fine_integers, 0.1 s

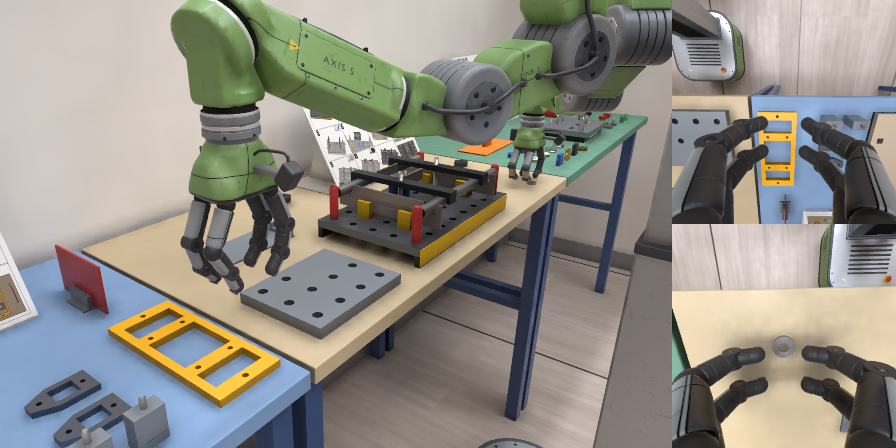R 319 -489 869, 0 0 -100, -1 100 0, 35, tips 18 -26 131, 18 25 131, -18 25 130, -18 -25 131. L 253 586 1048, 0 0 -100, 1 100 0, 36, tips 18 26 146, 18 -26 146, -18 -26 146, -18 26 146. Base. Camera -172 942 1322, 58 -72 -38, -78 -63 -1
31876,-48851,86908,110,-31404,-65,3506,1843,-2558,13054,1842,2548,13084,-1842,2520,13028,-1842,-2543,13088,25308,58582,104788,233,31414,-25,3588,1841,2596,14635,1842,-2591,14646,-1842,-2573,14635,-1842,2583,14639,0,0,0

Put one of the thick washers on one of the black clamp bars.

31830,-48868,85814,-21,-31472,1,3501,1843,-2560,13021,1842,2573,13094,-1842,2547,13039,-1842,-2569,13098,25325,58586,104787,233,31406,-38,3596,1841,2532,14628,1842,-2553,14638,-1842,-2535,14630,-1842,2544,14630,-16,3,1
